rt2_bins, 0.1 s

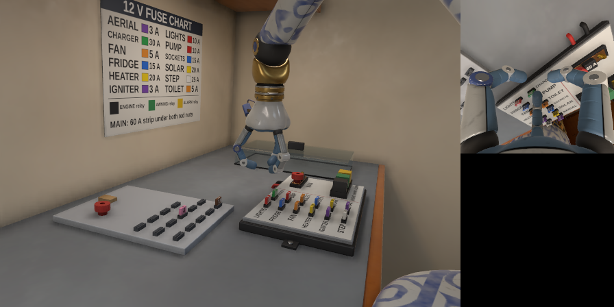R 529 -168 71, 3 -8 -100, -81 -58 2, 37, tips 0 -27 133, 23 13 132, -23 13 133. Base. Camera 145 435 254, 61 -76 -21, -77 -63 5

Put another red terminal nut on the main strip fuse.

0 136 147 128 128 130 156 188 128 128 128 128 128 128 128 128 128 128 128 128
